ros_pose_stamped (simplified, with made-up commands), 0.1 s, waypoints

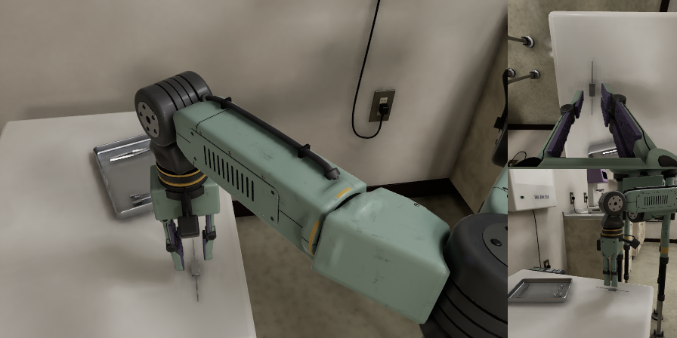R 696 -34 747, 0 0 -100, 100 0 0, 30. Camera 683 414 1277, -13 -75 -65, -99 16 1
pose: {position: {x: 0.6955, y: -0.0345, z: 0.7466}, orientation: {x: -0.706, y: -0.709, z: 0.001, w: 0.000}}
gripper: {position: 0.0295}

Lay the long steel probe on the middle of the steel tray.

pose: {position: {x: 0.6956, y: -0.0347, z: 0.7307}, orientation: {x: -0.706, y: -0.708, z: 0.000, w: 0.000}}
